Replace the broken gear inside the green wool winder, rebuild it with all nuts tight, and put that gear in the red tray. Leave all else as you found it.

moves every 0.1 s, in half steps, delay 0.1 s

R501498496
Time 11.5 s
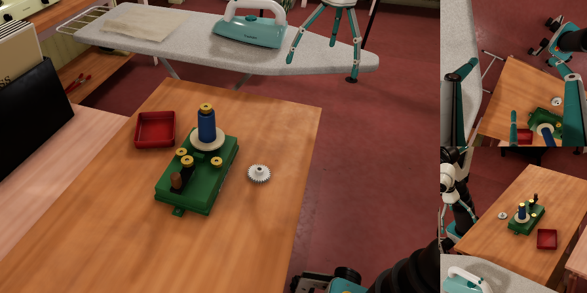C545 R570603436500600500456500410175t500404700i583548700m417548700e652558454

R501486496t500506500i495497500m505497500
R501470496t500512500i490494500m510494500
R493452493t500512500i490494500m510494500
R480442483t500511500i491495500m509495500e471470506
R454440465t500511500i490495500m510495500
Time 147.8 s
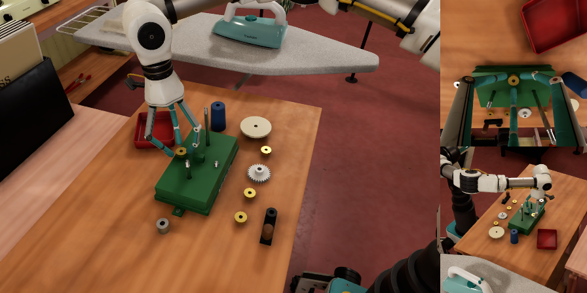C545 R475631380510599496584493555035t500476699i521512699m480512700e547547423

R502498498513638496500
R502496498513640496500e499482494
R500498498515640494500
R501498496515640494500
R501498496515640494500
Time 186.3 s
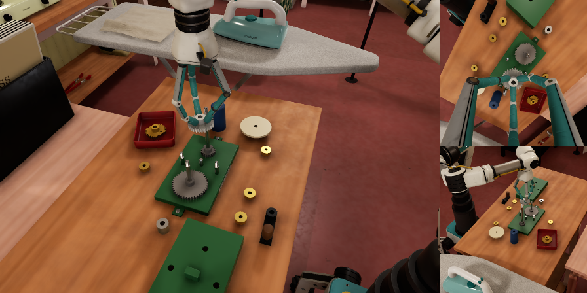C545 R489609379501600500402501522016t500486698i511507699m486507699e559539433

R498608498500494502500i486493494m517491493e492554511
R502598498500494500500e495546509
R503582496e495542507
R503558496500496500500
R501538496
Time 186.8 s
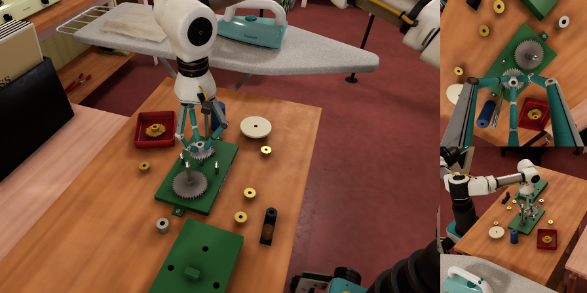C545 R488630379501600500402501518016t500486698i511507698m487507699e557548434

R500518498
hold
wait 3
R503498496
R503500496
R503502496
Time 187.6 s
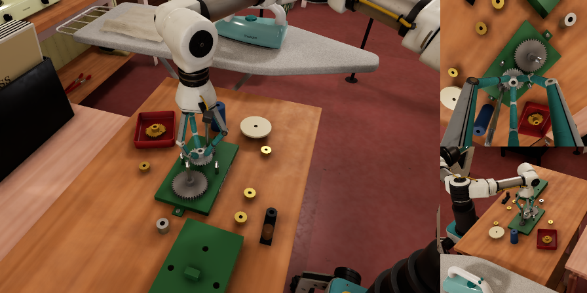C545 R488634379500600500402500517016t500486698i511507698m487507699e557551435

R501506496
R501510496
R501512496
R500512498
R502510498
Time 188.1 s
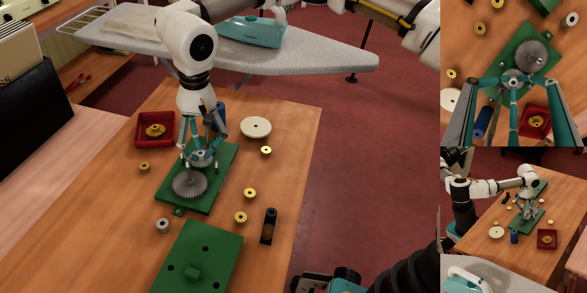C545 R488635379500600500402500517016t500486698i511507698m487507699e556552435

R502510498
R502512498
R500512498
R500512498
R500512498
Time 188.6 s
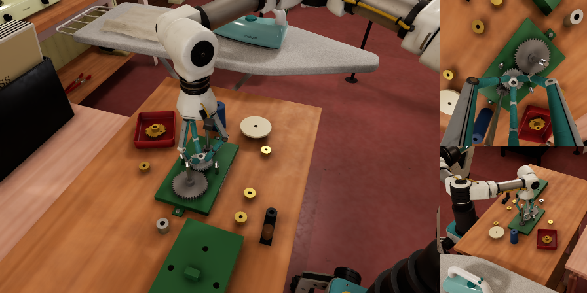C545 R488638379500600500402500517016t500486698i511507698m487507699e556554435

R503512496
R503508496
R500504498
R500500498
hold
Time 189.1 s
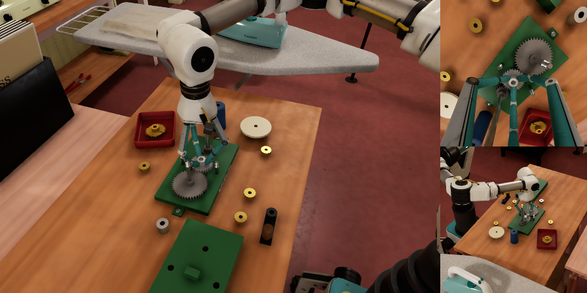C545 R488641379500600500402500517016t500486698i511507698m487507699e556555435

hold
Rt500505499i493496498m509495497
Rt500499500i500500501m500500501
Ri501501500m499500500
R500496498t500499500i501501500m499501500
R500482498t500498499i501501499m498501499
R500462498t500497500i502501500m498501500
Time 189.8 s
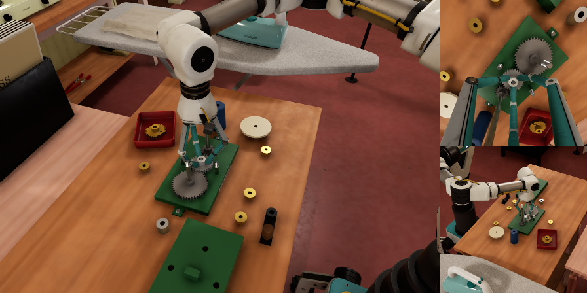C545 R488641379500600500402500517019t500484698i513508699m485508699e556555435

R501432496t500493500i506504500m495503500
R503412492500502500500t500494502i506504501
R503404482500504500500m496503500e503450490
R501406466500506500500t500498501i503501501e495450481
R500418443502508500500
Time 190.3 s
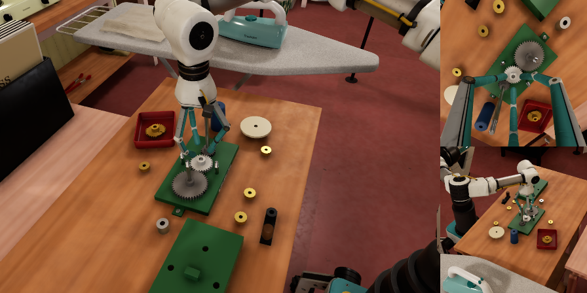C545 R488628378500600500402500518034t500477699i519512699m480511699e557549434

R499432421502508500500i501500500m500500501
R499448397500508500500
R499462379500506500500
R501480367500506500500
R502494361500508500500
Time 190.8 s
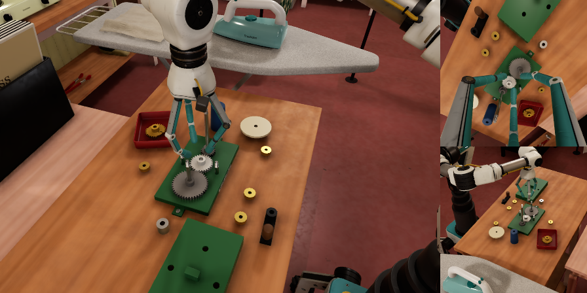C545 R488614362500600500403500524036t500476700i521512700m479512700e550540425

R500508361500508500500e442494413
R499516363500508500500e446498411
R499526365500506500500e449502408
R501532367498506500500
R502542373500508500500
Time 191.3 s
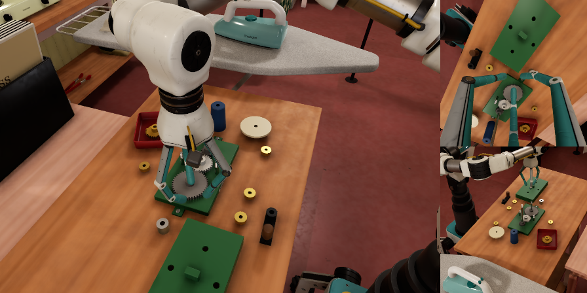C545 R488616333500600501404500529036t500476700i521512700m479512700e538539405

R501548383500508502500
R500550403500508502500
R501548425
R501540454498504502500
R502532474
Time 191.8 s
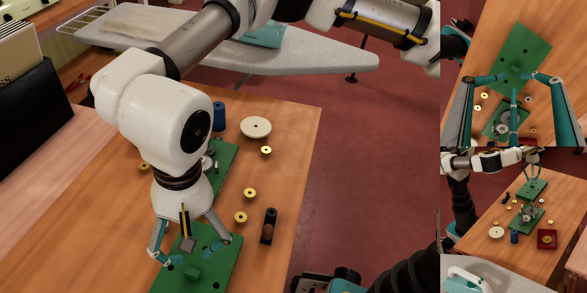C545 R487626310500600501406500534036t500476700i521512700m479512700e530543387

R502520488
hold
R502502498500500500500
hold
hold
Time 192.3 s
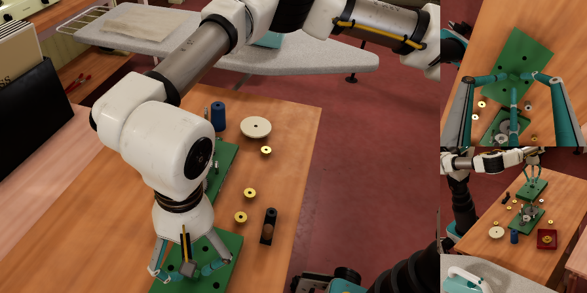C545 R488630307500600500406500535036t500476700i521512700m479512700e529546385

hold
R502508500
R502522502500502500500
R502534502
R502538502
R502534500
R502526498
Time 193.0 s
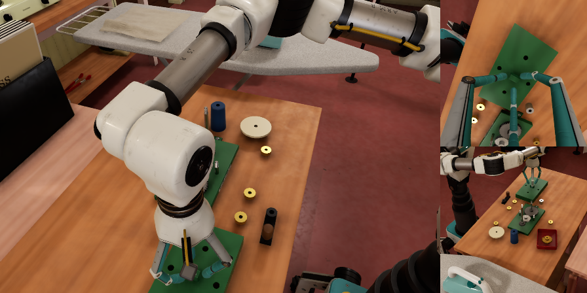C545 R488635308500600500407500536036t500476700i521512700m479512700e528548386

hold
R500506498
hold
hold
hold
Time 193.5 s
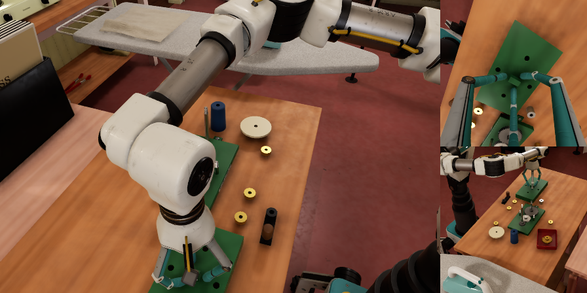C545 R488639308500600500407500536036t500476700i521512700m479512700e528550386

Rt500509500i489493500m511493500
Ri478487492m522487492
Ri478487492m522487492
Rt500504499i478488490m522488490
Rt500508499i477490490m523491490
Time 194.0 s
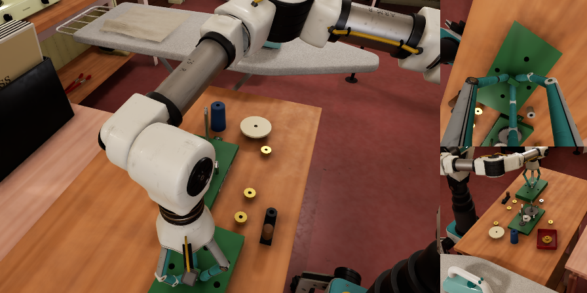C545 R488639308500600500407500536016t500481700i511504698m489504698e528550386

Rt500512498i477492490
Rt500516496m523493490
Rt500518494
Rt500519493i477491490
hold
hold
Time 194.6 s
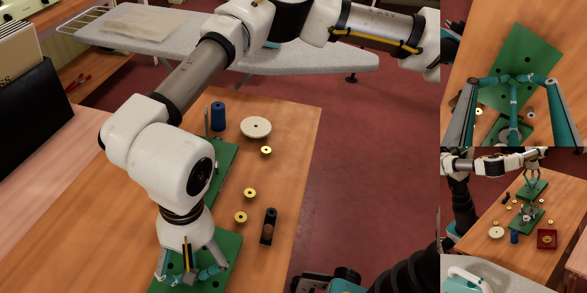C545 R488639308500600500407500536014t500485700i511506698m490505698e528550386

R502486498
R502472500
R502450502
R503432508
R501416520
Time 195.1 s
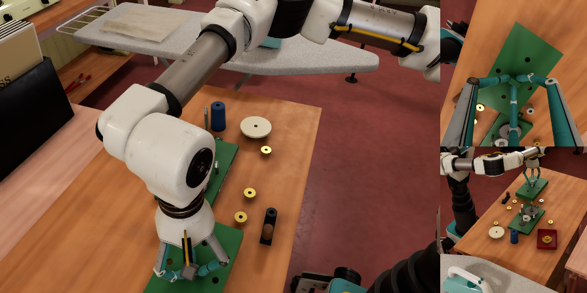C545 R488634308500600500407500536014t500485699i511506698m490506698e528549386

R501408536e522452531
R501408551
R503412565
R502418573
R501424581
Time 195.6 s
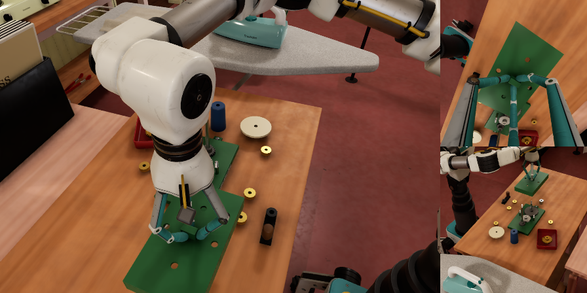C545 R488616318500600500407500536014t500485699i511506698m490506698e533539393

R502430585
R504434587
R503440593
R501446595
R500450597e542486559
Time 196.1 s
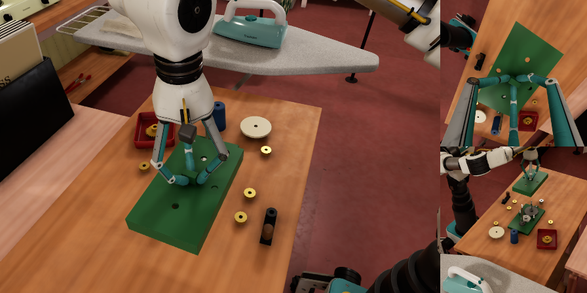C545 R488602337500600500407500536014t500485699i511506698m490506698e541533407

R500456599e543486555
R502460601502498500500
R502464601
R502472599
R501480595
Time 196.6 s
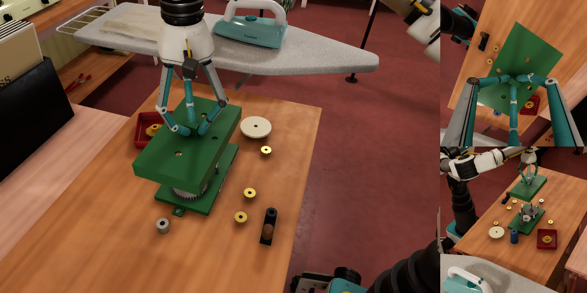C545 R488594359500600500406500535014t500485699i511506698m490506698e550531419

R500490583
R500500571
R501514549
R502526531
R502536514
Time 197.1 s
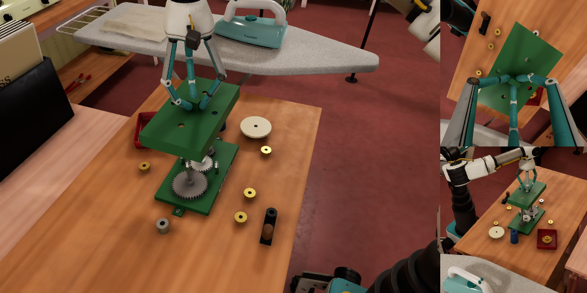C545 R487594375500600500406500535014t500485699i511506698m490506698e557533428

R501540504e500516512
R500534498
R503526496
R501512496
hold
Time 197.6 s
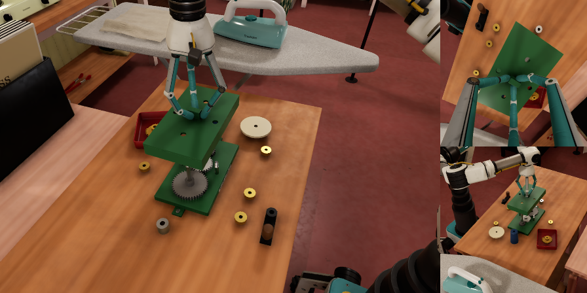C545 R488601376500600500406500535014t500485699i511506698m490506698e558536430

hold
hold
hold
R502498498500498500500
R503500496
R503504496
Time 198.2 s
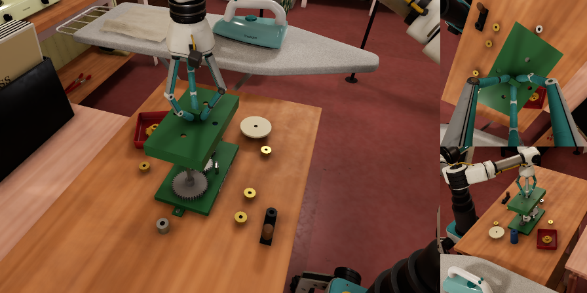C545 R487602376500600500406500534014t500485699i511506698m490506698e558536430

R503506496500498500500
R502510498
R502510498
R500512498
R501512496
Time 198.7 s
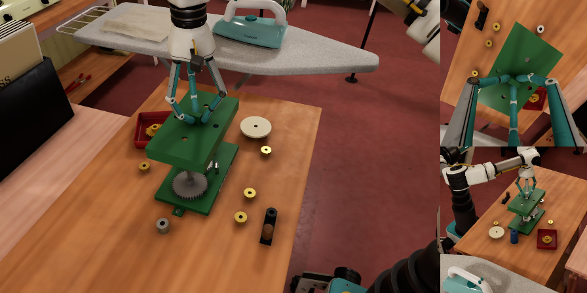C545 R488604376500600500406500533014t500485699i511506698m490506698e558538431

R501512496
R503512496
R502512498
R502510498
R500510498
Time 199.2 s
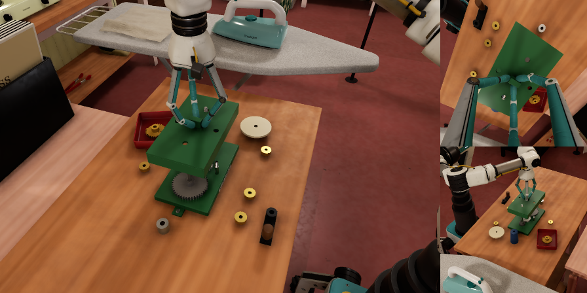C545 R488607376500600500406500533014t500485699i511506698m490506698e557539431

R501510496
R501512496
R501512496
R501512496
R502510498
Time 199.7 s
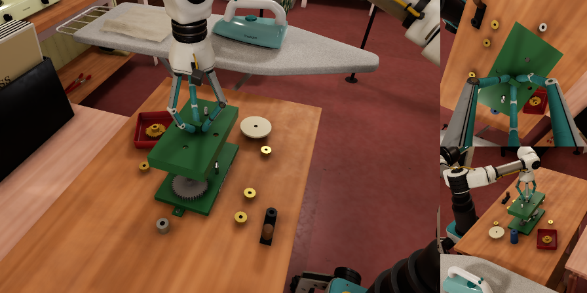C545 R488610376500600500406500533014t500485699i511506698m490506698e557541432

R502510498
R502510498
R501512496
R501512496
R501512496
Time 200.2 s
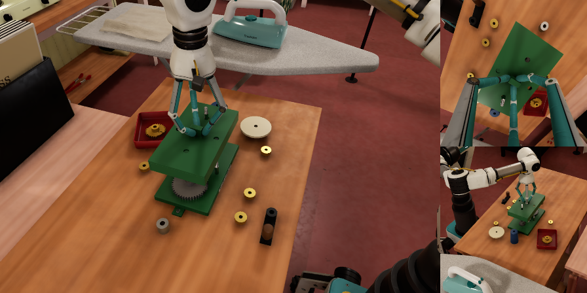C545 R488613376500600500406500533014t500485699i511506698m490506698e557542432

R501510496
R502510498
R502510498
R502512498
R501512496
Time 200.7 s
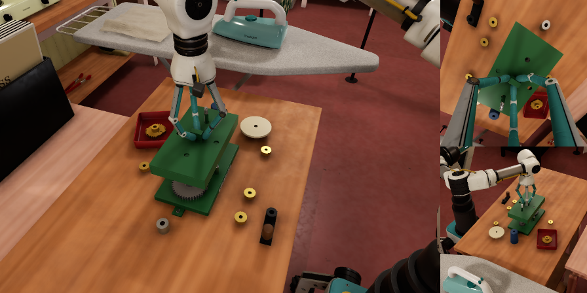C545 R488616376500600500406500533014t500485699i511506698m490506698e557544432

R501512496
R501510496
R500510498
R500510498
R500510498e502502502
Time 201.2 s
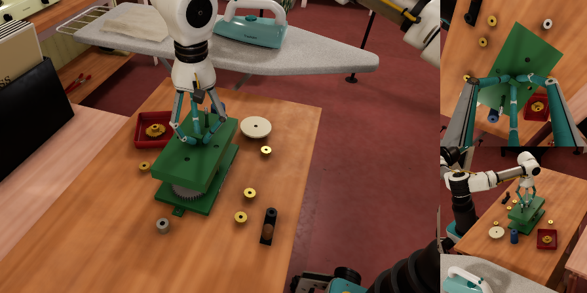C545 R488619376500600500406500533014t500485699i511506698m490506698e556545433

R502512498
R503510496
R501510496
R501510496
R500512498
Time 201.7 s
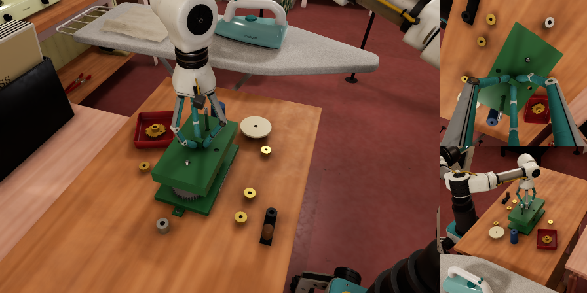C545 R488622376500600500406500533014t500485699i511506698m490506698e556546433

R502512498
R502512498
R503510496
R501512496
R501512496
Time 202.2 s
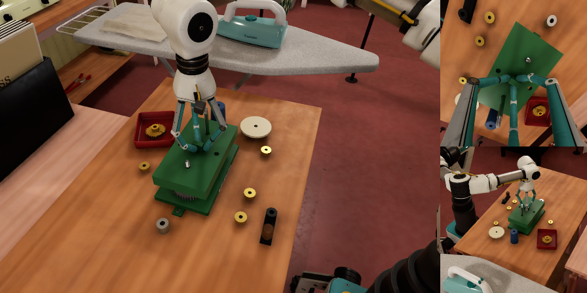C545 R488625376500600500406500533014t500485699i511506698m490506698e556547433

R500512498
R500510498
R502510498
R502510498
R502512498
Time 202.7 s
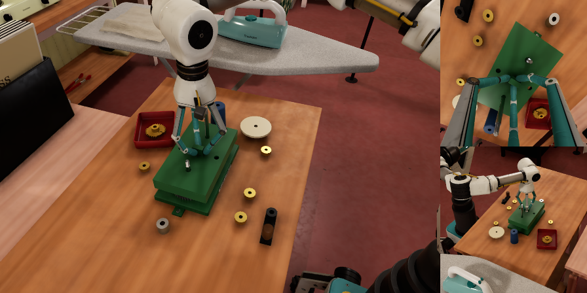C545 R488629376500600500406500533014t500485699i511506698m490506698e556549433

R500512498
R501512496
R501510496
R503510496
R502510498
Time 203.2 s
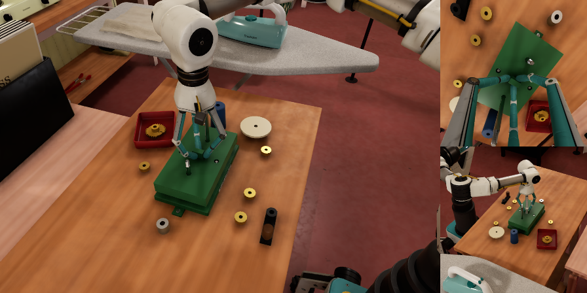C545 R488632376500600500406500533014t500485699i511506698m490506698e555550433

R502512498
R500512498
R501510496
R501506496
hold
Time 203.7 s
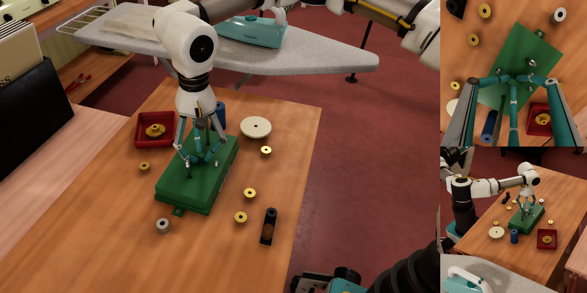C545 R488635376500600500406500533014t500485699i511506698m490506698e555552433

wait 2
R500498498t500499500i488494495m512495495
Rt500499500i500500501m500500501
R500496498i501501500m499501500
R502494498500498500500t500500499i501501500m499501500
R500482498t500499499i501501499m499501499
R496470497t500498500i502501500m498501500
R484458498500498498500t500492500i508505500m492505500
